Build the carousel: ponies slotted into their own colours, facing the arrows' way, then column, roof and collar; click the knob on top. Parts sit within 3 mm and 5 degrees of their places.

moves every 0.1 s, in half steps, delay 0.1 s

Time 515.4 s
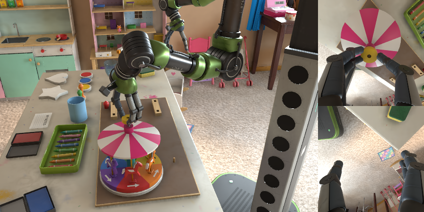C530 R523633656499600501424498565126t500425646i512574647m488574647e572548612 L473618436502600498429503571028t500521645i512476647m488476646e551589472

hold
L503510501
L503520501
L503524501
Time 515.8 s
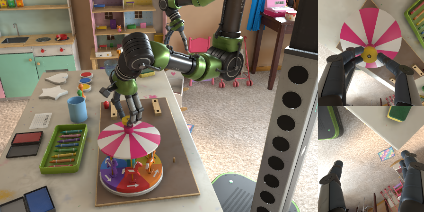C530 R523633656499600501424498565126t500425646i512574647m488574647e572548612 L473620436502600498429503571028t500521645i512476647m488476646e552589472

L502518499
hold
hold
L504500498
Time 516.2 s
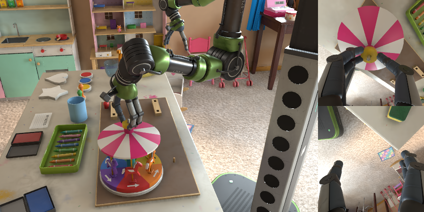C530 R523633656499600501424498565126t500425646i512574647m488574647e572548612 L473622436502600498429503571028t500521645i512476647m488476646e552589473

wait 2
Lt500493498i500507498m500507498
L502498499t500499500i500501500m500501500
Lt500501500i500498500m500498500
L502496499t500502500i500497500m500497500
L503486501t500503500i500496500m500496500
L500474504t500503500
L496462518497506499500t500504500
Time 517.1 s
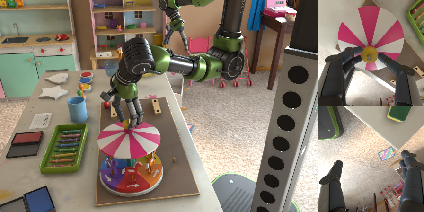C530 R523633656499600501424498565126t500425646i512574647m488574647e572548612 L473621436502600498429503571035t500525645i512473647m488472647e552589472

L489460535497512499500m500500499
L480466562496520500500t500503500m500501500
L472478586496526502500
L465494607497530504500
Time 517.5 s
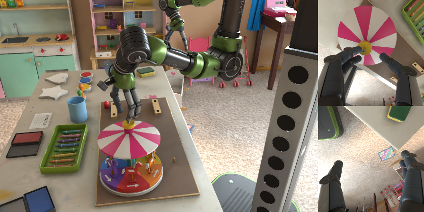C530 R523633656499600501424498565126t500425646i512574647m488574647e572548612 L471615443502600496435505576040t500529645i512471647m488472646e551589473

L462508620500532504500
L462522625502530504500
L462530625502528504500
L463538622502526504500m500499500
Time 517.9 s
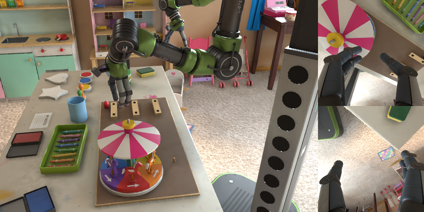C530 R523633656499600501424498565126t500425646i512574647m488574647e572548612 L463617464500600494450505587040t500529645i512471647m488472647e551589474

L463542622503526505500
L463548622504524504500
L463550622504522504500
L464550619504520503500
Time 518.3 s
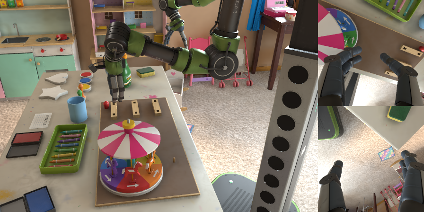C530 R523633656499600501424498565126t500425646i512574647m488574647e572549612 L456624485497600495464503593041t500529645i512471647m488471647e548588476

L464552619502520504500
L464552619502522504500
L464552619502522504500
L464552619504522503500
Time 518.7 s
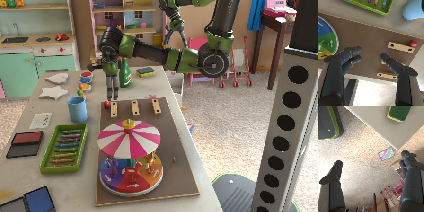C530 R523633656499600501424498565126t500425646i512574647m488574647e572549612 L450634506495600496476503597041t500529645i512471647m488471647e541587479

L464552619504524503500
L464552619504524503500
L464552619502526504500
L465552612502526504500
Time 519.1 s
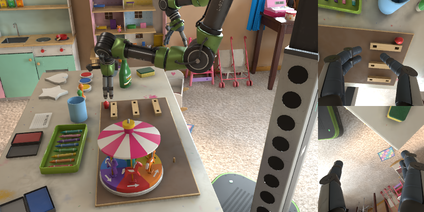C530 R523633656499600501424498565126t500425646i512574647m488574647e572549612 L443643527494600498490501599041t500529645i512471647m488471647e529584485

L467552604503524505500
L474550585504520504500
L482546565504516503500
L489538539503512501500
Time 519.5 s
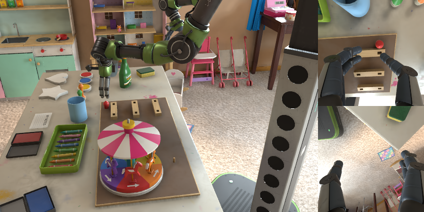C530 R523633656499600501424498565126t500425646i512574647m488574647e572549612 L437652544492600500504501600041t500529645i512471647m488471647e518579493

L496530522
L499518507501504502500
hold
hold
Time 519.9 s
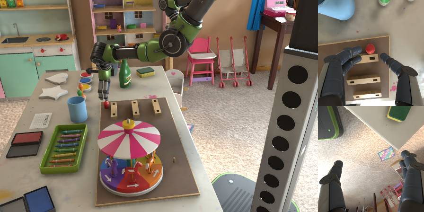C530 R523633656499600501424498565126t500425646i512574647m488574647e572549612 L436658548491600501508500600041t500529645i512471647m488471647e515576496

hold
L502510499
L500522500
L500536500
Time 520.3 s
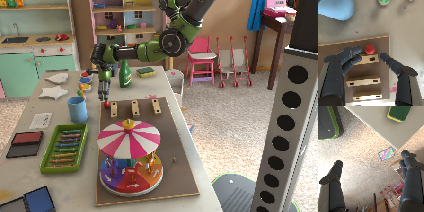C530 R523633656499600501424498565126t500425646i512574647m488574647e572549612 L436659548491600501509500600041t500529645i512471647m488471647e514576496

L500540500
L502538499
L502530499
L504518498
